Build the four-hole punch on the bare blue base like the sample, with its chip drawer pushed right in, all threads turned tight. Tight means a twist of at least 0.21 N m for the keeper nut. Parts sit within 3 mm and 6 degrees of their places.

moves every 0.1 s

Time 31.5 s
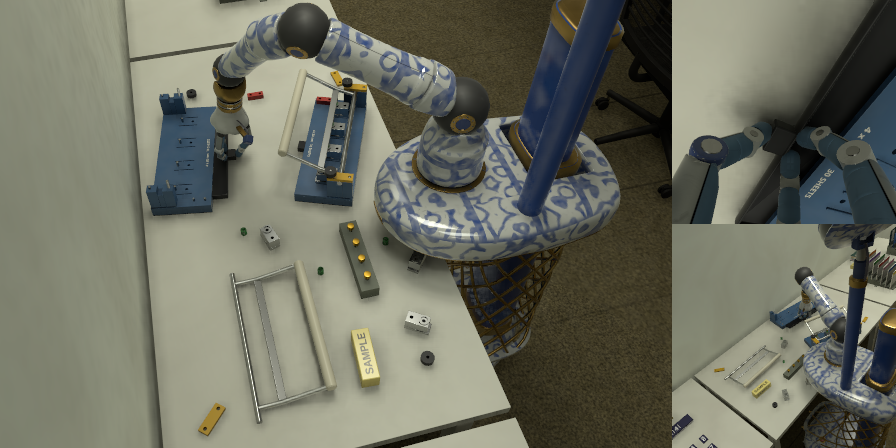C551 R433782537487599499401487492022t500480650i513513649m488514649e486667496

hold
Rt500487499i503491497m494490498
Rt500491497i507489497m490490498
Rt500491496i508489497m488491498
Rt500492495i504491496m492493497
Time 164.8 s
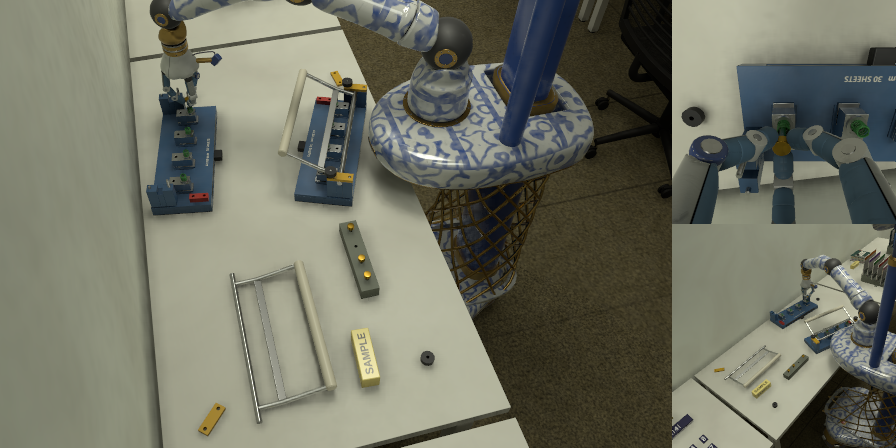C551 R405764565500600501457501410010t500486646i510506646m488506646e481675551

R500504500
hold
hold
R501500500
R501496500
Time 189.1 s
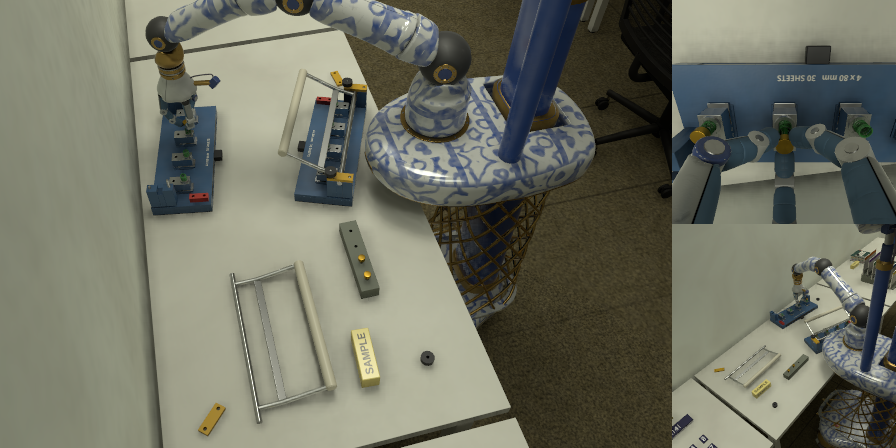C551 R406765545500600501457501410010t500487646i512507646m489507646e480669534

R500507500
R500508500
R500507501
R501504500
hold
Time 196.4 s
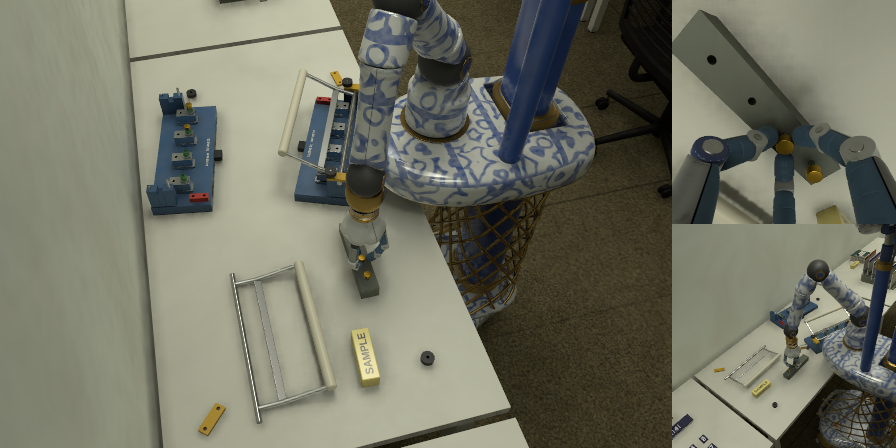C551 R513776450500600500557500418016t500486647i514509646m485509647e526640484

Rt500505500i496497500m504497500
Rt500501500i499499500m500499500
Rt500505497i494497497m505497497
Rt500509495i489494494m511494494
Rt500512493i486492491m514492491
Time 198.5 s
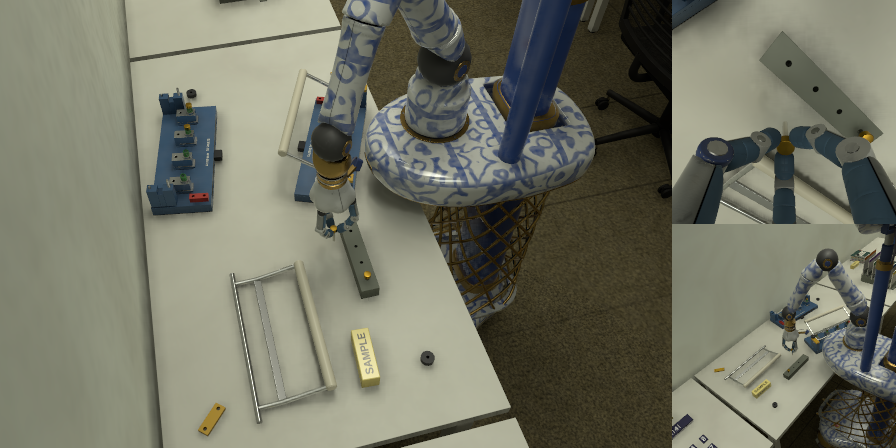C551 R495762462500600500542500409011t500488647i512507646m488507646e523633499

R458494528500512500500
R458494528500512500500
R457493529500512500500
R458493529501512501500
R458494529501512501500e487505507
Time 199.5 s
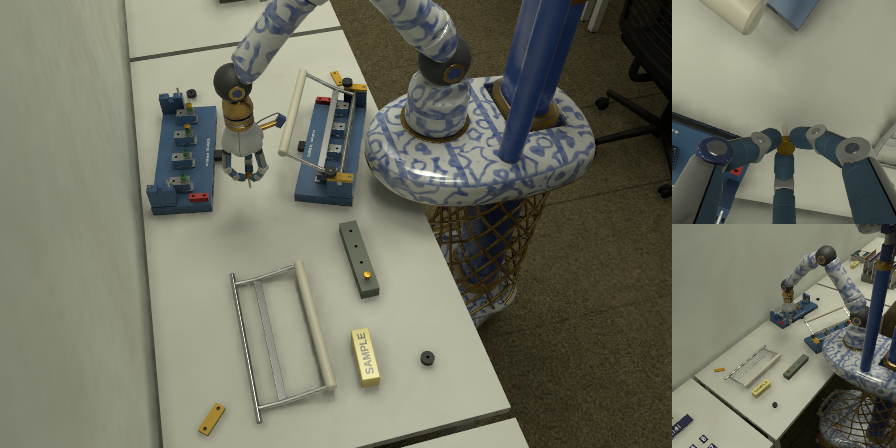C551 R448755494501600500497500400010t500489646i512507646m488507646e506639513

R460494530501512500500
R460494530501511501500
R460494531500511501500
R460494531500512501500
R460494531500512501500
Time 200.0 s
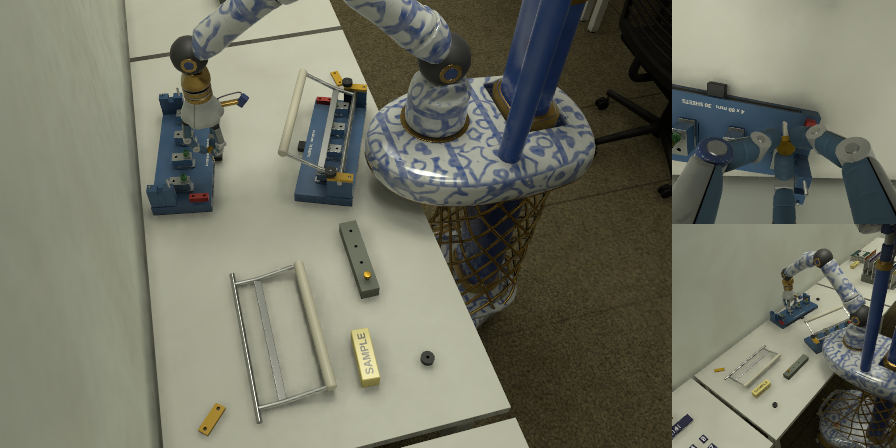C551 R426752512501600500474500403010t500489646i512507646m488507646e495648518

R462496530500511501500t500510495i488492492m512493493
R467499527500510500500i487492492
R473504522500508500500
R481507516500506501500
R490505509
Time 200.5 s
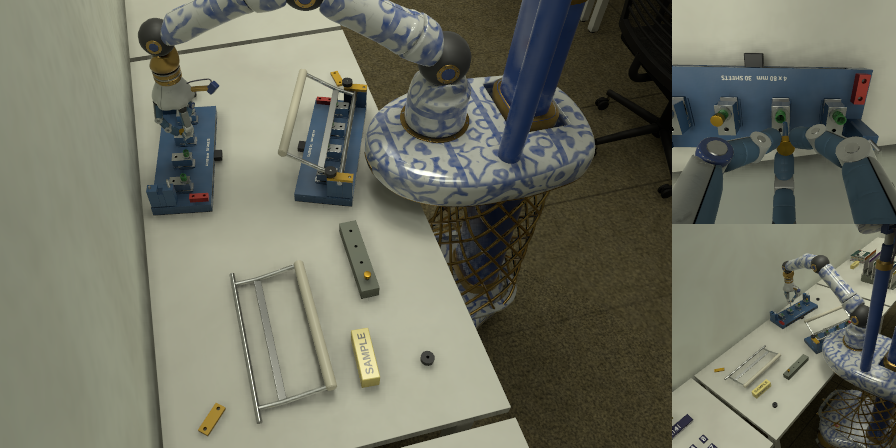C551 R409753525501600500458500409010t500489646i512507646m488507646e485661524

hold
hold
R500500499
R500501500
R500506500
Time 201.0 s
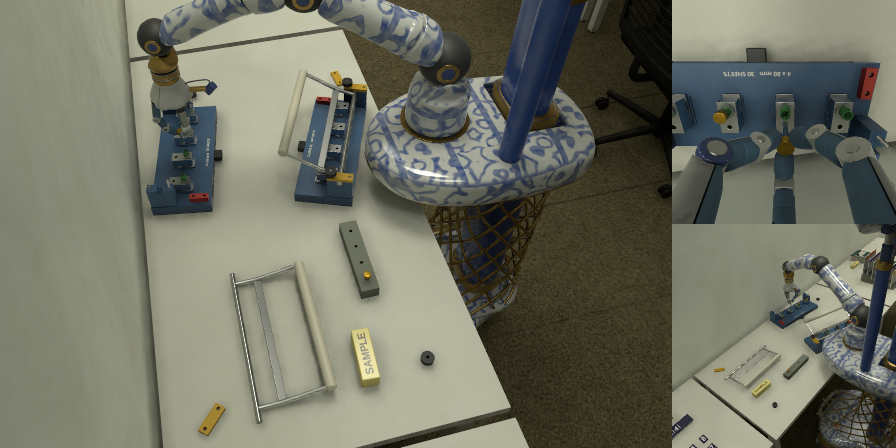C551 R408753526500600500457500410010t500489646i512507646m488507646e484662524

R500512499501500500500
R500515499
R500515499
R500513500500500501500
R500512500
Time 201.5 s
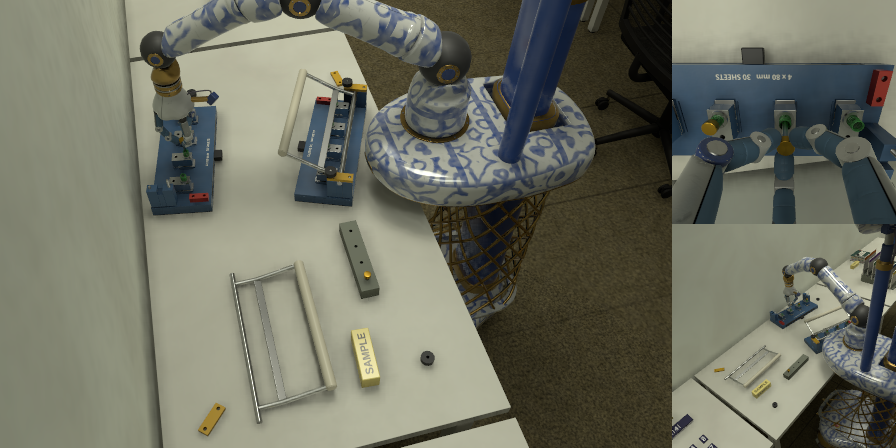C551 R408761526500600501457501409010t500489646i512507646m488507646e483665524

R500510500
R500507500
R500504500
R500501500
hold
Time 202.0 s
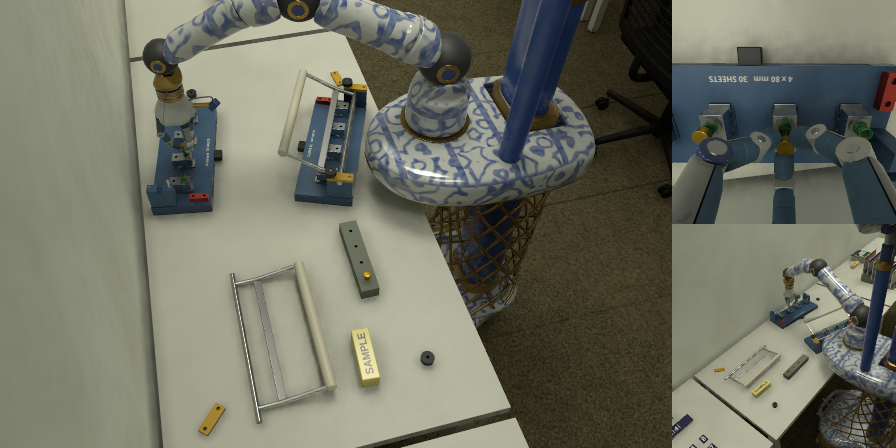C551 R408765525500600501458501409010t500489646i512507646m488507646e482666524

hold
R500503500
R500506500
R500508501
R500507501
R500504500
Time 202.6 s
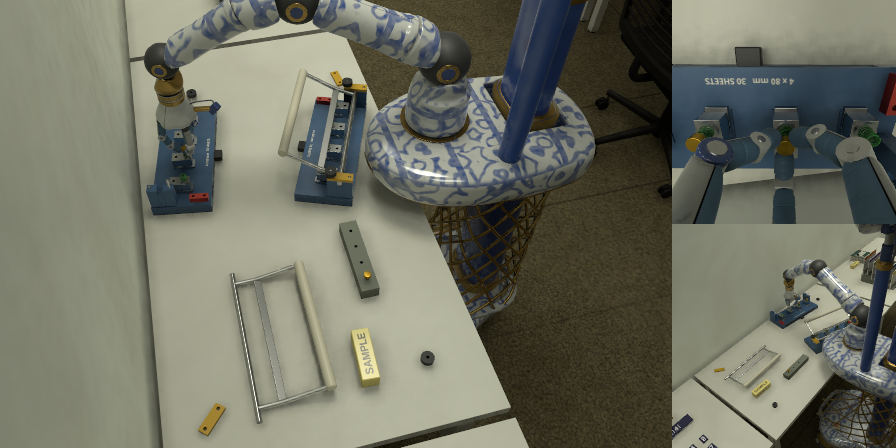C551 R408768526500600501458501409010t500489646i512507646m488507646e481668524

hold
hold
Rt500508496i490494495m510495495
Rt500503499i497498499m503498499
Rt500499500i501500500m499500500
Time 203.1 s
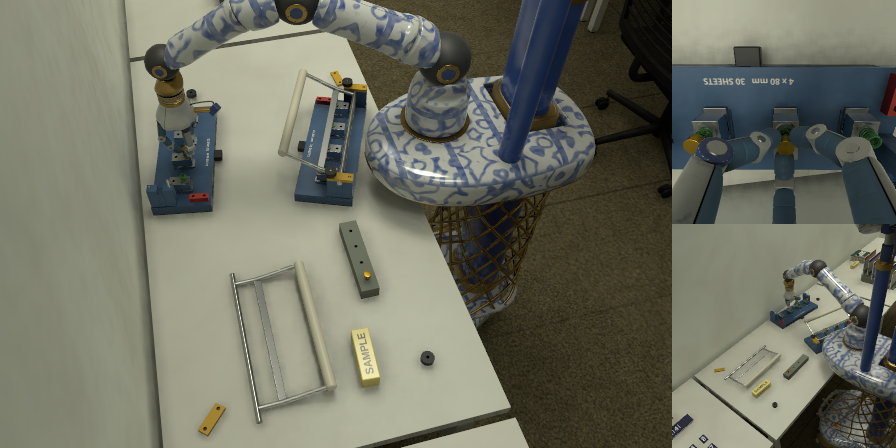C551 R408768526500600501458501409011t500489646i512507646m488507646e481668524

Rt500499500i501501500m499500500
Rt500498499i501501499m498501499
Rt500498499i502501499
Rt500493500i505503500m495503500
Rt500492501m495503501
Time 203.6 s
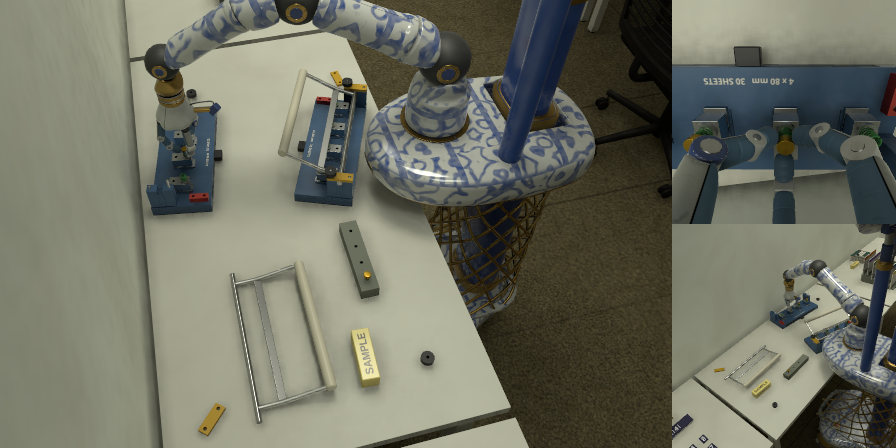C551 R408768526500600501458501409016t500485646i514508646m485508646e481668524

Rm497502501
hold
R500499500m499500500
R500491500
R500483500
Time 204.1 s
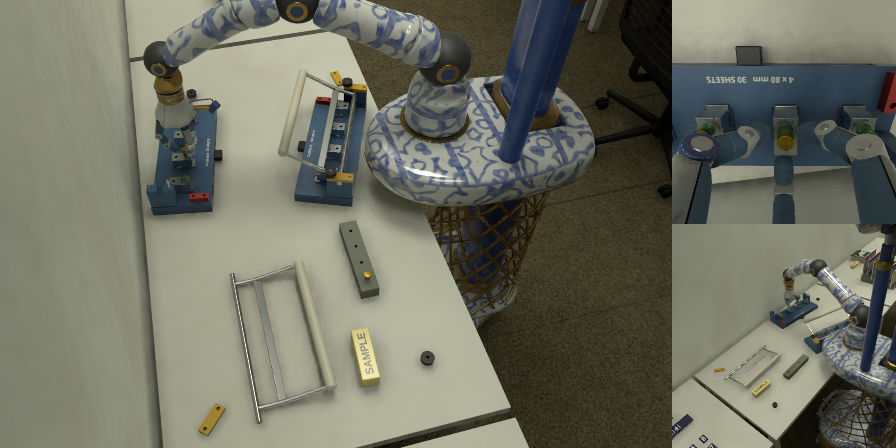C551 R408765526499600501458501409028t500478647i519511646m481511646e481667524

R501481500
R501482500
R500489500
R500497500
hold
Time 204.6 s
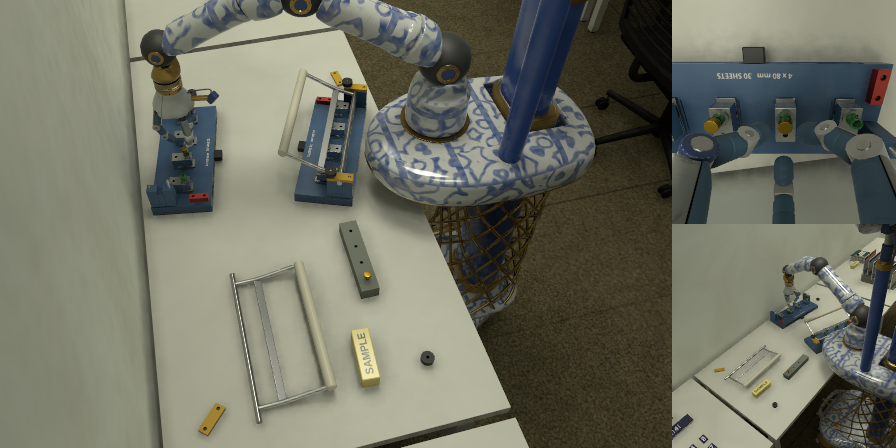C551 R408759526500600501457501409028t500478647i519511646m481511646e483664524

hold
R516498488500497500500t500498499i502501500m498502500
R531497475500494500500t500496499i504502500m497502500
R539497469500492500500t500496500
R540500468500492499500
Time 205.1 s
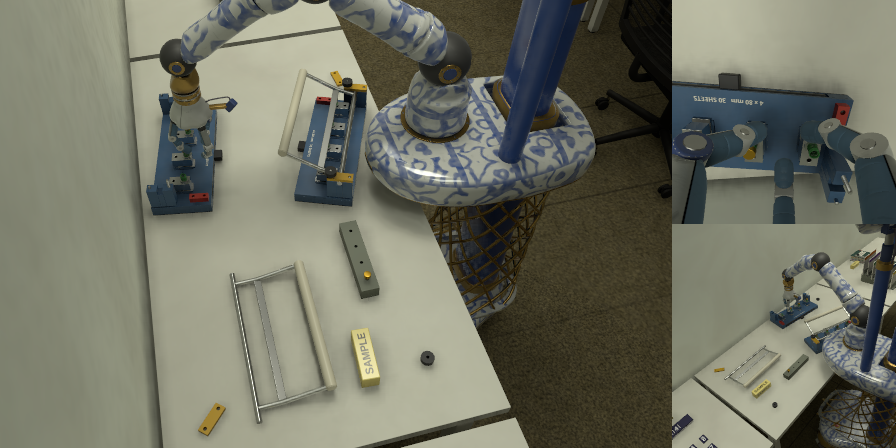C551 R419759517499600501465500406034t500475646i522512646m479512646e490654520

R539502469500492499500
R539502469500492499500e520481484
R540502469500492499500
R540503468500492499500
R539503469500492499500
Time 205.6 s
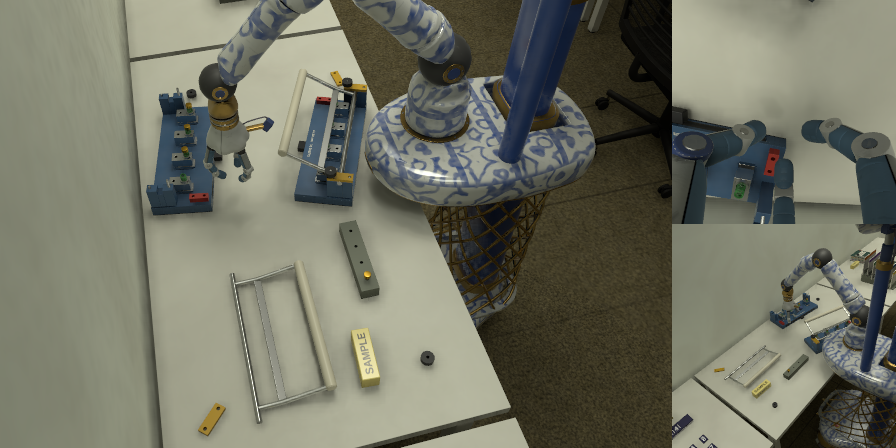C551 R444760497499600501481501402036t500474647i523513646m478513646e501643512

R539502469500492499500
R539502468500491500500
R540503468500491500500
R540503469500492499500
R539502469500492499500
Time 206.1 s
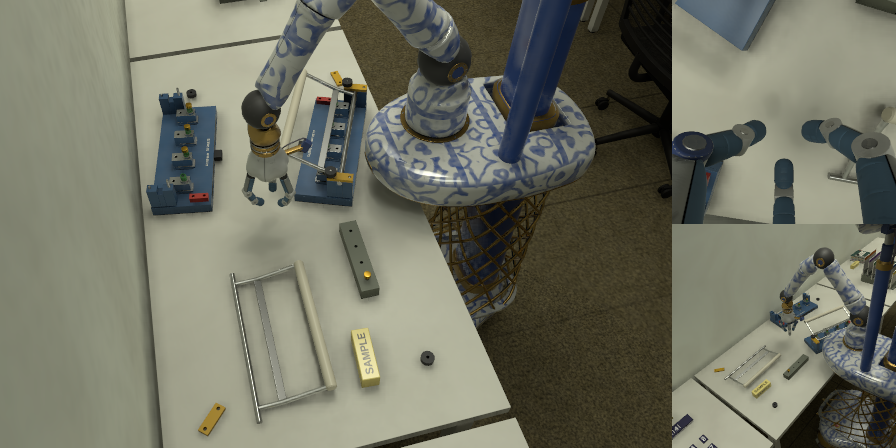C551 R463762481499600501496501400036t500474647i523513646m478513646e512637505

R539502468499492499500
R539503469499492499500
R540503469500492500500
R539502469500492500500
R540502468500492499500
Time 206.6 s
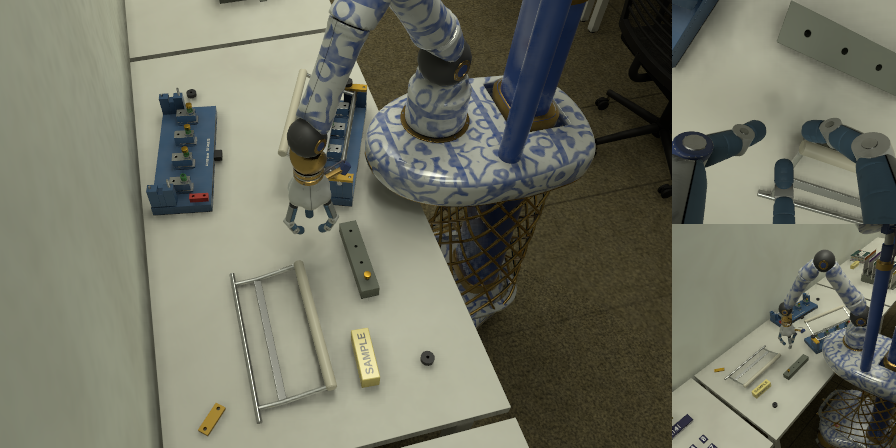C551 R485763463499600500512501401036t500474647i523513646m478513646e521635497

R539503469500492499500
R540503469500491499500
R539503469499491499500
R537504470499492500500
R533506474500493500500
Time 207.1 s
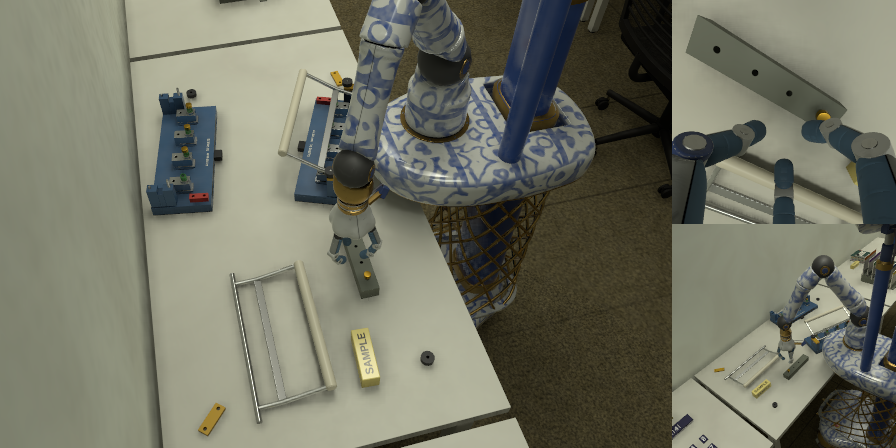C551 R509765445499600500529501404036t500474647i523513646m478513646e529636488

R527509479500495500500
R519511484499496499500
R510507492
R503503498
hold
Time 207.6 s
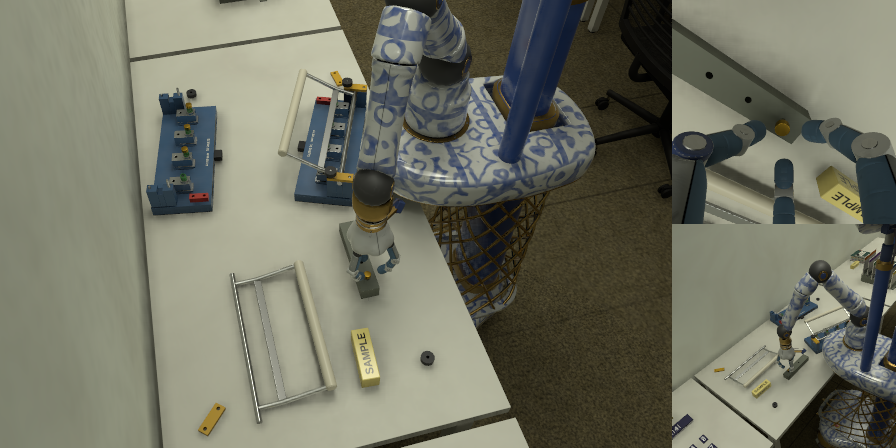C551 R516769439500600500533500406036t500474647i523513646m478513646e531639482

hold
R499508501
R499516501
R499516501
R500512501
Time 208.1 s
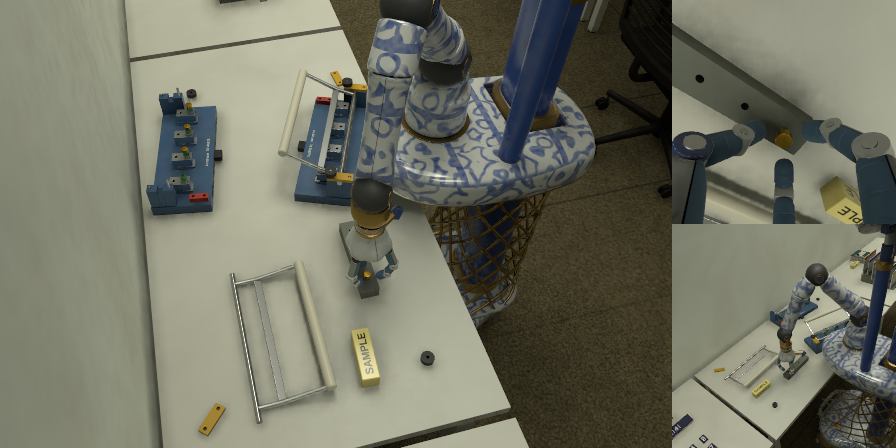C551 R515775439500600500533500406036t500474647i523513646m478513646e529642479

R500506501
hold
hold
hold
Rt500505500i496498500m504498500
hold
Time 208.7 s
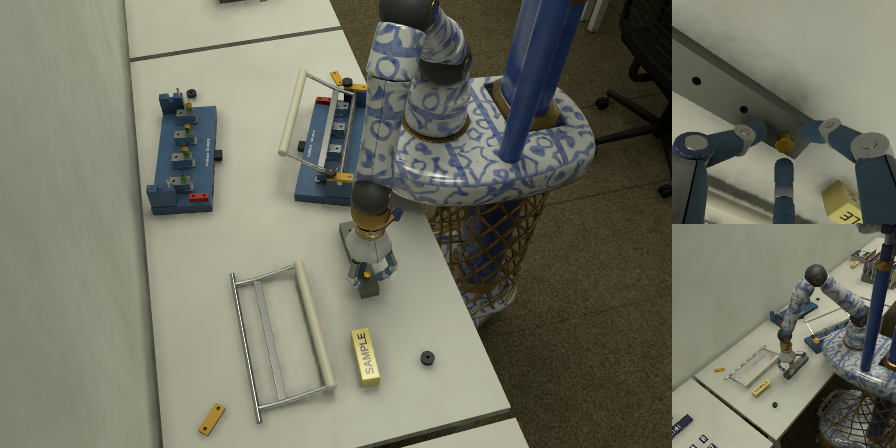C551 R515776439500600500533500406032t500476647i521512647m479512646e529643478

Rt500505500i496498500m504498500
Rt500505500i496497500m504498500
Rt500505500i496497500m504498500
Rt500505500i496498500m504497500
Rt500505500i496498500m504497500
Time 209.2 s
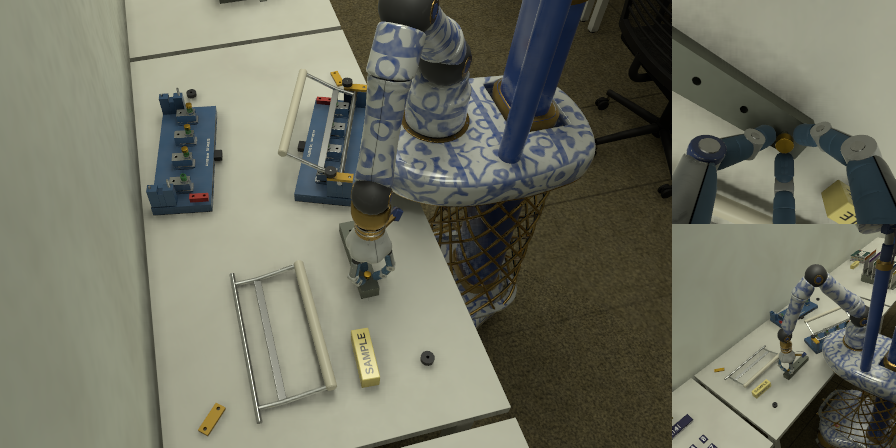C551 R515776439500600500533500406018t500484647i515509647m485509647e529643478

Rt500505500i496498500m504497500
Rt500505500i496497500m504498500
Ri495497500m505498500
Rt500503498i496498498m504498498
Rt500507496i491495494m509495494
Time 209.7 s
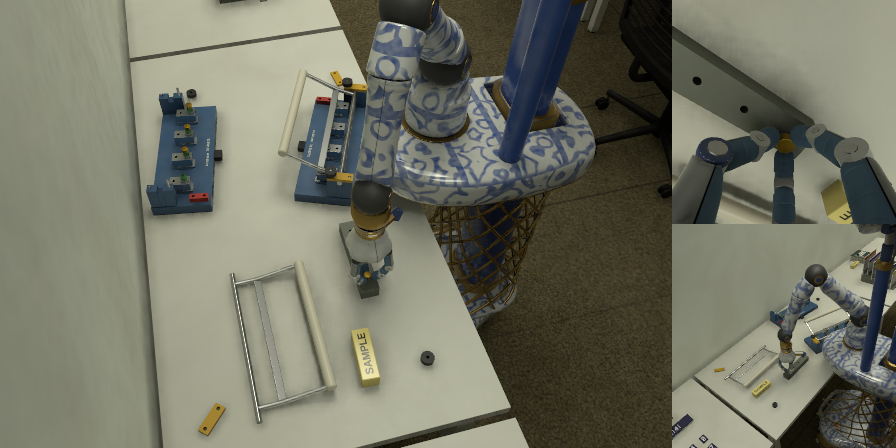C551 R515776439500600500533500406012t500487647i513507647m488507647e529643478

Rt500511494i486492491m514492491
hold
R500497500
R500491500
R500486500e508492507
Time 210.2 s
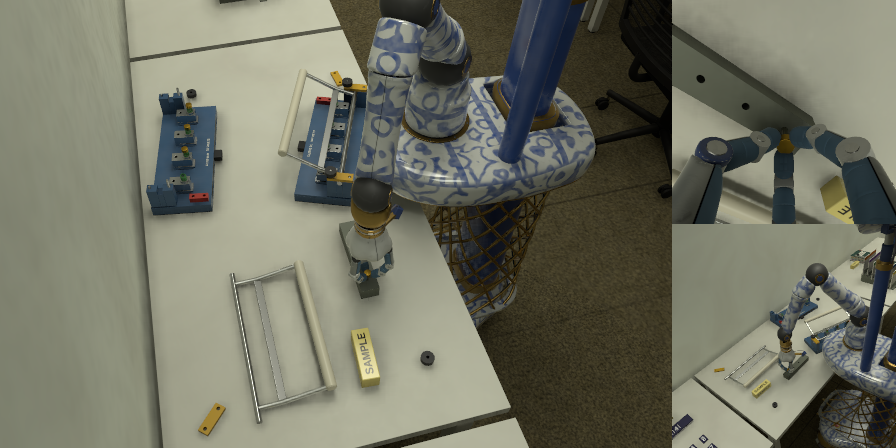C551 R515773439500600500533500406010t500488646i512507646m489506646e529642479

R501485500e509491508
R501483500e506491510
R500481501
R500484501
R500492500
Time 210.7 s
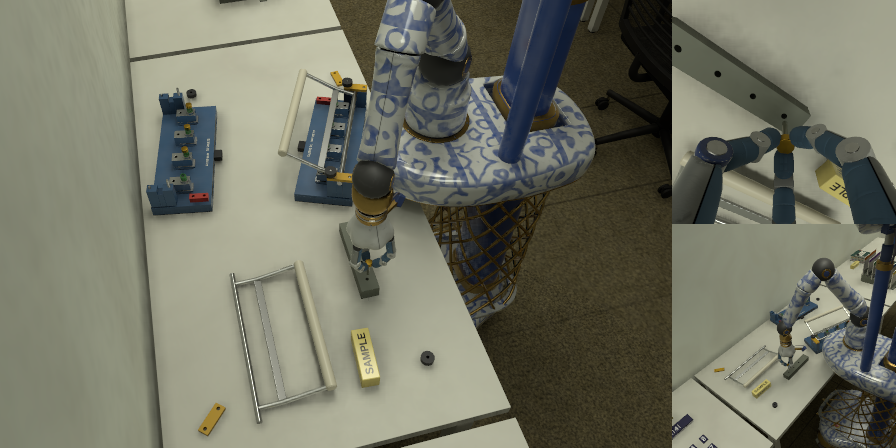C551 R516765439500600500533500406010t500488646i512507646m489506646e533637485

hold
hold
hold
R482497511500504500500
R463495522500508500500
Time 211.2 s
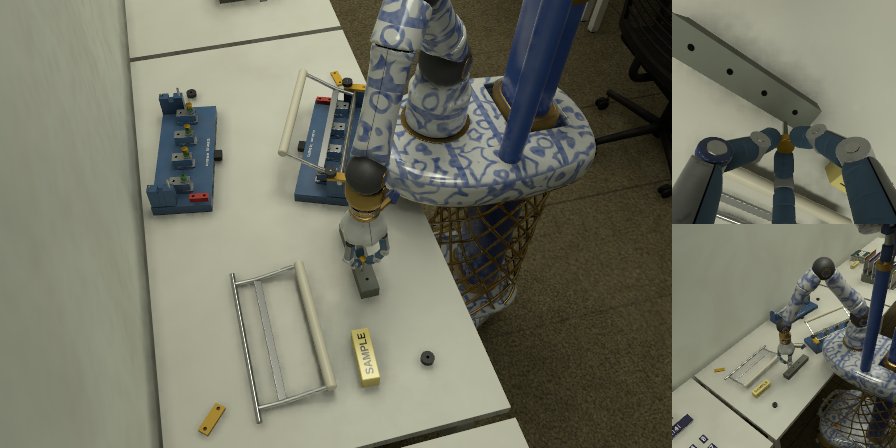C551 R510764442500600500529500404010t500488646i512507646m489506646e532636486

R457494527500509500500
R458494527501509500500
R458494526501509500500
R457494526500509501500
R457493527500509501500
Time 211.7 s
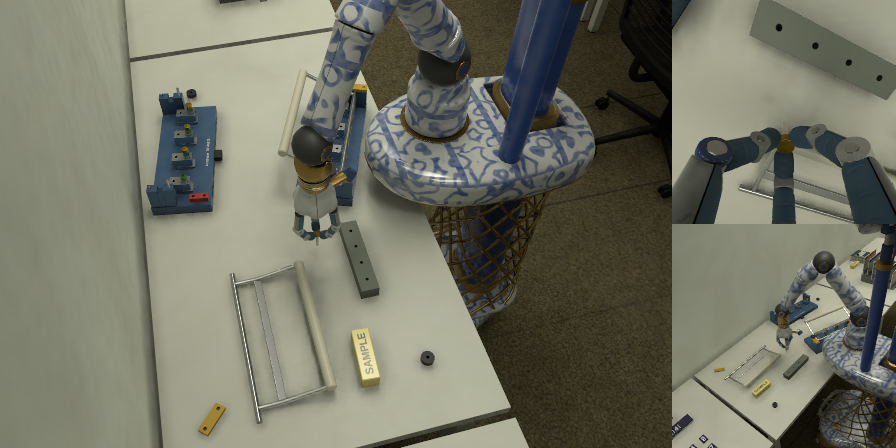C551 R486761457500600500512500401010t500488646i512507646m489506646e523635495

R458493527500509500500
R458494526501509500500
R458494526501509501500
R458494526500509501500
R458494526500509500500
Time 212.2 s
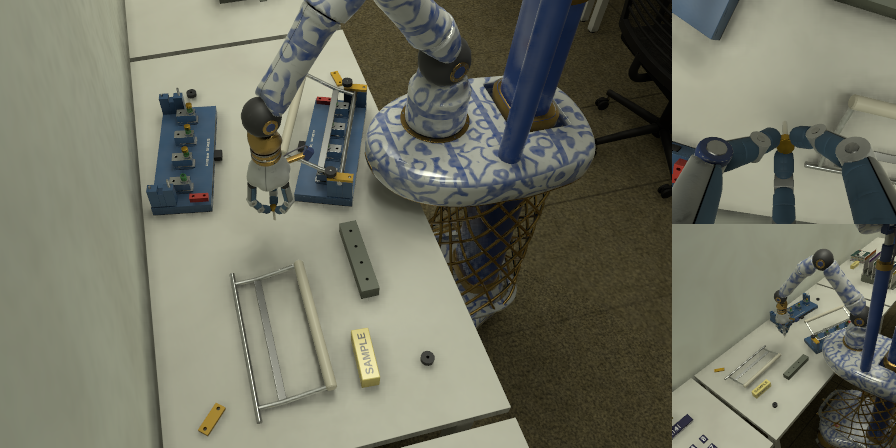C551 R463757472500600500495500400010t500488646i512507646m489506646e514637502

R458494526500509500500
R458494526500509501500
R458494526500509501500
R458493526501509501500
R458494526501508500500
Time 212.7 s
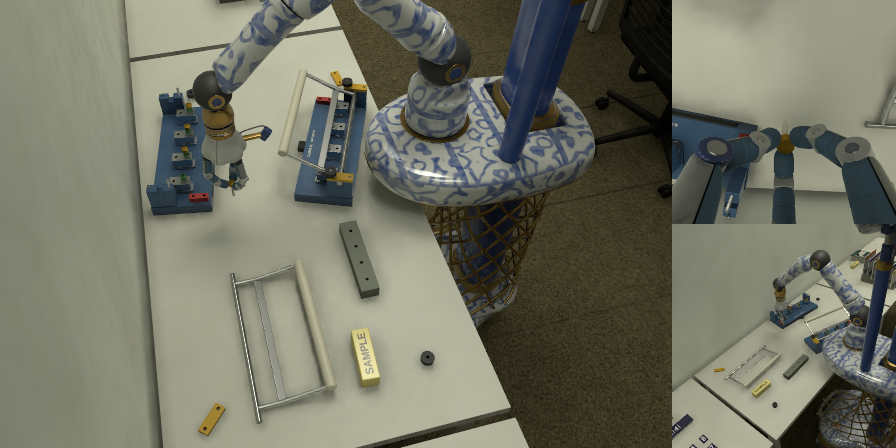C551 R440754487500600501478501403010t500488646i512507646m489506646e504643507

R458494526500509500500
R457494527500509501500
R458494527500509501500
R461496524500508501500
R465499521500507501500
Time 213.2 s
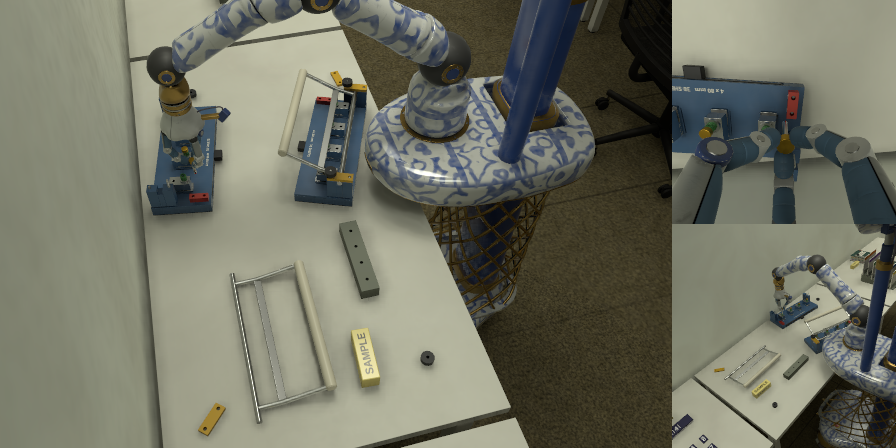C551 R417751501501600501462501407010t500488646i512507646m489506646e491654512

R472504518500506501500
R480507513500505501500
R489505506
hold
hold
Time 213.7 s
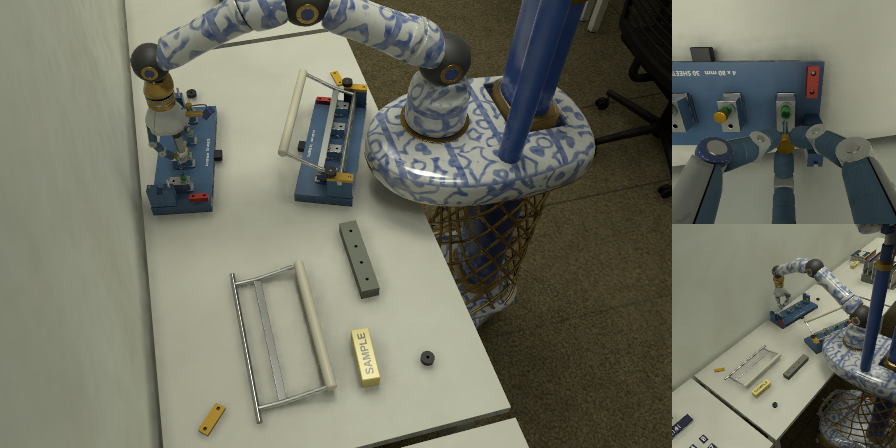C551 R410753506500600501457501410010t500488646i512507646m489506646e485662514

hold
R500506500
R501512500
R501515500
R500515500500500501500
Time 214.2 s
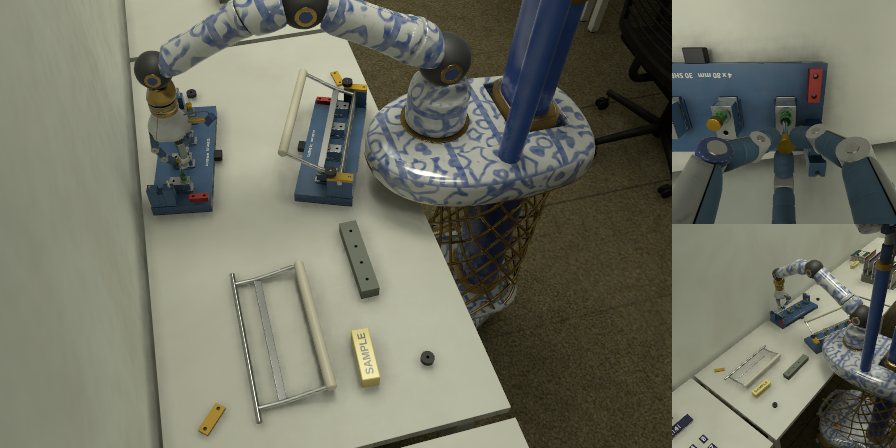C551 R410759506500600501457501410010t500488646i512507646m489506646e484664514

R500514500
R501512500
R501510500
R500507500
R500503500
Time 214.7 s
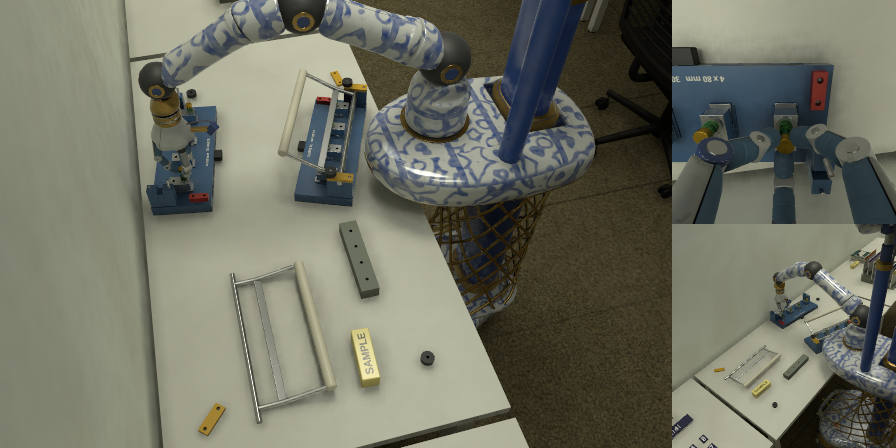C551 R410764506499600501457501410010t500488646i512507646m489506646e483666514

R500501500m512493493
hold
hold
R500503500
R500506500
R500508500
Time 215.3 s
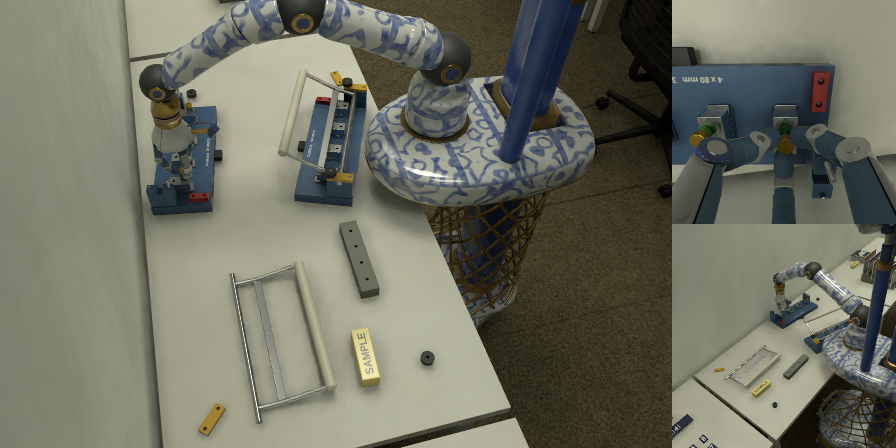C551 R410766506499600501457501410010t500488646i512507646m489506646e483667514

R500507501
R500504501
R500501500
hold
hold
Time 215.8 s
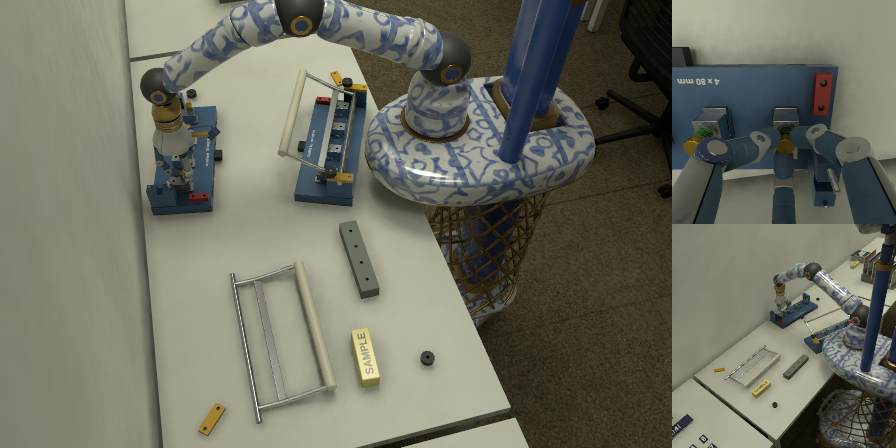C551 R410768506499600501457500410010t500488646i512507646m489506646e482668514

Rt500505498i493496497m506496497
Rt500501500i499500500m501500500
Rt500499500i501500500m499501500
Rt500498500i501501500m499501500
Rt500498499i502501499m498501499
Rt500497500i502501500m498501500
Rt500493500i506504500m494503500
Rt500493500i505503500m495503500
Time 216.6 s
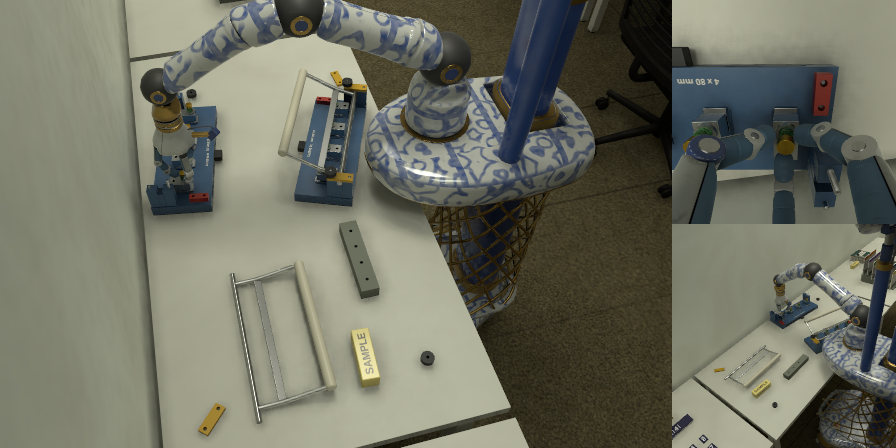C551 R410768506499600501457501410022t500481647i517510647m484509646e482668514

Ri503502500
hold
R500493500
R500482500e505492498
R500474500e506489498
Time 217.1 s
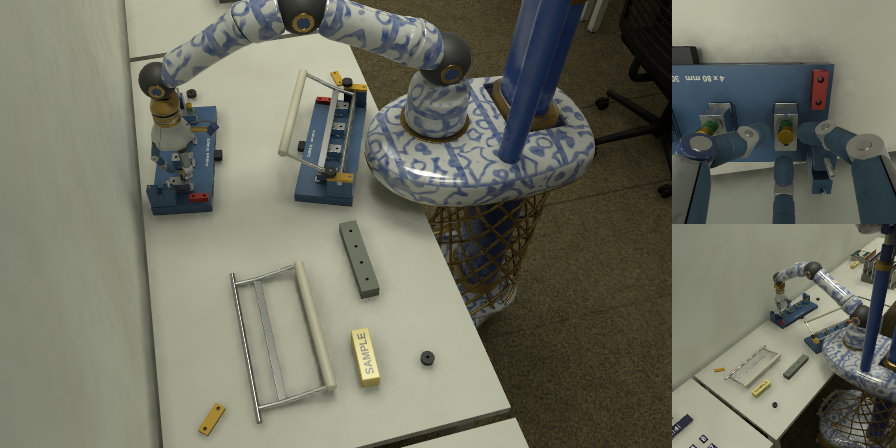C551 R410764506499600501457500410028t500478646i519511646m481511646e483666513

R501471500e507487499
R500478500
R500490500
hold
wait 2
Rt500491503i507504503m492504503
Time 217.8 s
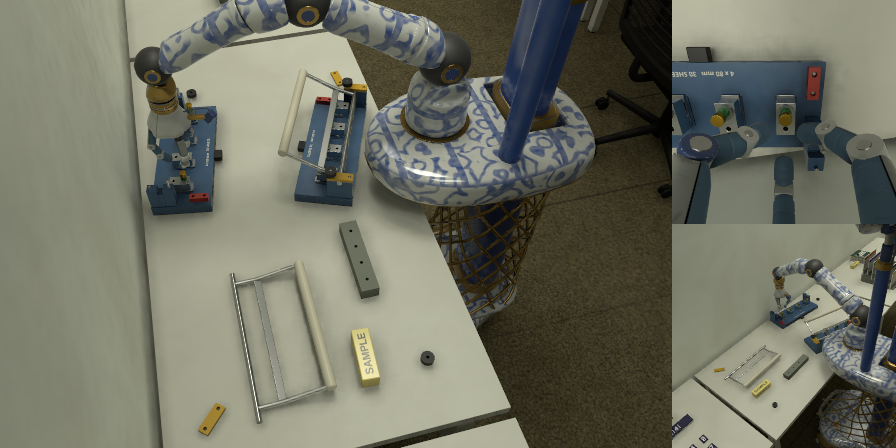C551 R410755506499600501457501410028t500478646i519511646m481511646e485662513

Rt500475506i524514506m476514506
Rt500456504i540523503m461523504
Rt500451497i544525497m458525497
Rt500467495i531518494m469518494
Rt500481495
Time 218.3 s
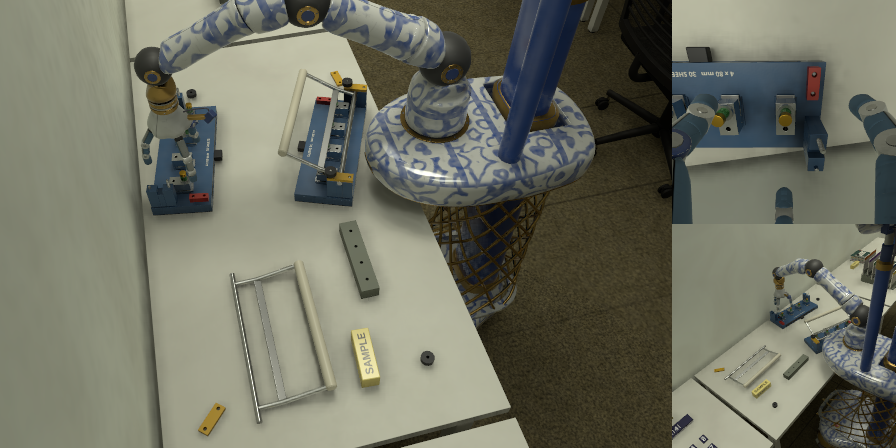C551 R410755506499600501457501410133t500425649i565537649m437537649e485662513

Rt500492498
hold
hold
R511498480500505500500t500505500i498499500m503498500
R522495461500510500500t500511500i493496500m508496500
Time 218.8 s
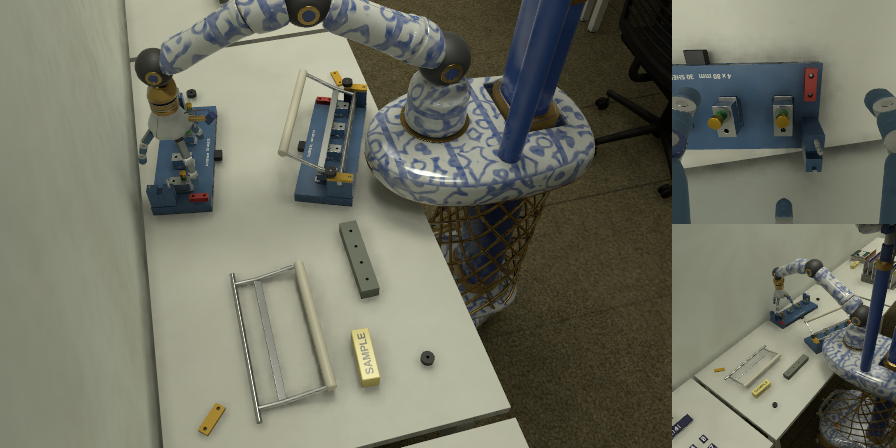C551 R412755502499600501454500411142t500418647i570541647m430540646e487661511

R525496454500512500500t500512500i490494500m511494500
R525500454499512499500t500510500i490494500m510494500
R525503455499511499500t500507500i491494500m510494500
R524505455500511500500t500506500i491494500m510494500
R525507454500512500500t500505500i490494500m510494500
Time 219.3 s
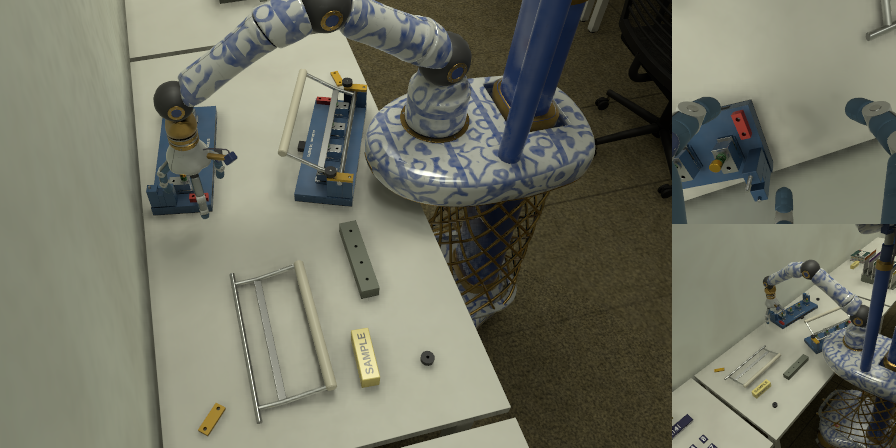C551 R425756477499600501435500424112t500434647i555532647m446531647e495656498

R525509454500512499500t500506500i490495500m510494500
R525509456500511499500t500507500i490495500m510494500
R525509456499511500500t500508499i490495499m510494499
R524508455499511500500t500509499i490494497m510494495
R524509455500511500500t500509500i490494493m510494491
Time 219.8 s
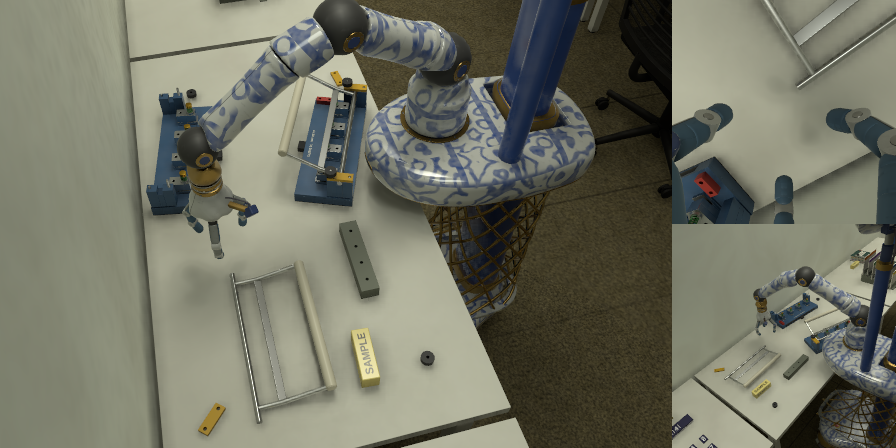C551 R439761451500600500420500440081t500445646i540523646m462522645e502658484

R525509455500511500500t500509500i490494490m511494487
R525509454499512500500t500510499i489493489m510494491
R525509455499512500500t500512493i491495492m504498494
R524509455499511500500t500512490i497498496m503498498e515516474
R524510456500511500500t500512488i498499499m502499500
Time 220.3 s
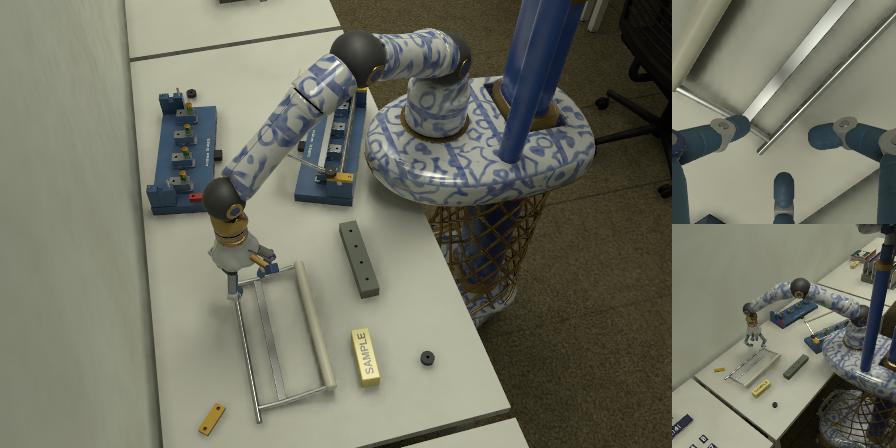C551 R453766426500600500409500460049t500462641i526515633m474515632e510665470

R523511458500511500500t500510494m501499500
R519516464499509500500t500506501i492495497m507496497
R515522472499507500500t500495504i499499500m501500500
R510526482499505500500t500498498
R505527491t500501495
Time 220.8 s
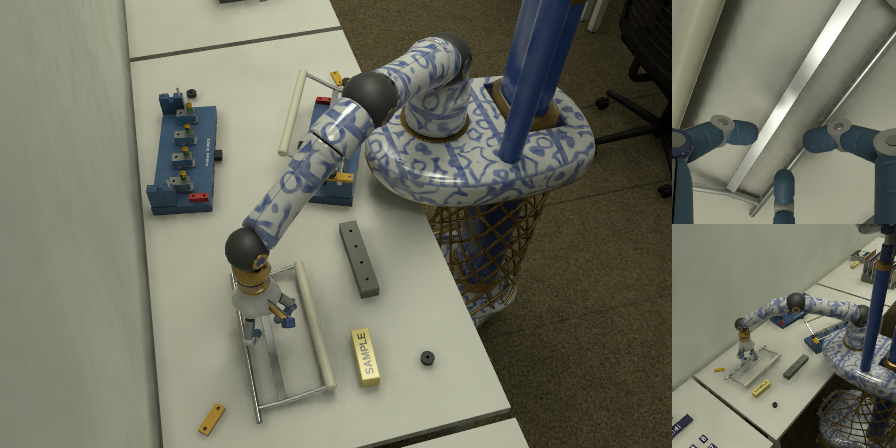C551 R462775409500600501403500474040t500468638i522513632m478513632e514678460

R502517497t500505495
Ri494497497m505497497
R500500500t500509496i487493493m513492493
Rt500501500i501501500m499500500
R500501500
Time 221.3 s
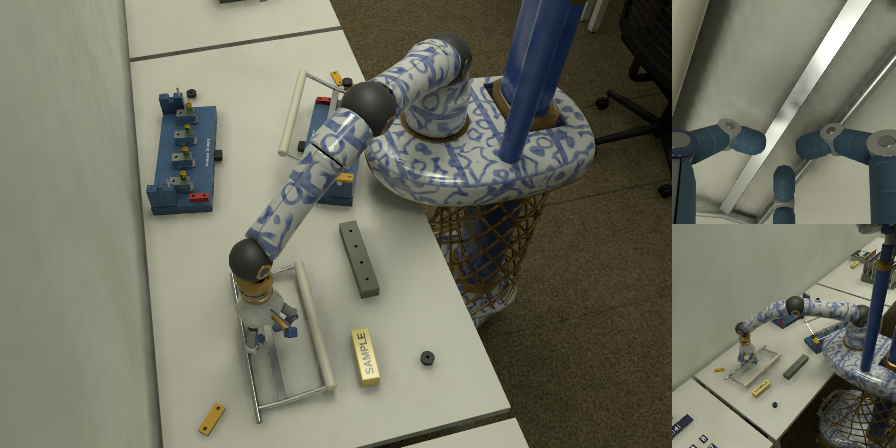C551 R463781407500600500403500475025t500476630i516509629m484510629e513681459

R500510499t500496502
R501519497500501500500
R500520498
R500515499
R500508500
